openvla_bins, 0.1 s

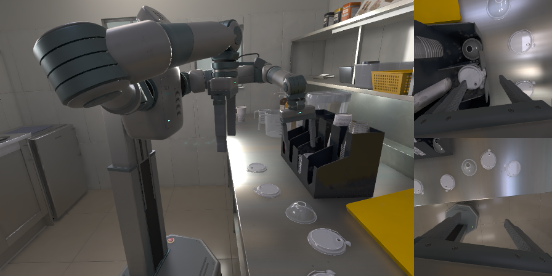R 56 2 623, 6 95 30, -28 30 -91, 128. L 396 34 959, 20 94 29, -98 18 9, 96. Base. Camera 494, -6 -95 -30

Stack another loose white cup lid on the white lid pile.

128 128 128 128 128 128 255 113 128 128 128 128 128 219 128 128 128
